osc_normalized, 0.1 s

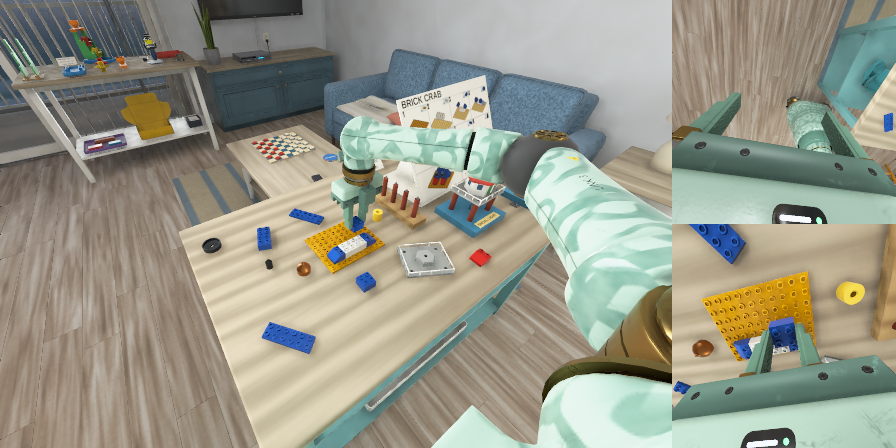R 570 -365 840, 0 0 -100, 1 -100 0, 30. L 534 382 1063, 0 0 -100, 0 -100 0, 110. Base. Camera 180 -47 1278, 62 -41 -67, -56 -83 0

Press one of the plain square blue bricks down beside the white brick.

[0.000, 0.000, 0.000, 0.000, 0.000, 0.000, 1.00, 0.000, 0.000, 0.000, 0.000, 0.000, 0.000, -1.00, 0.000, 0.000, 0.000]
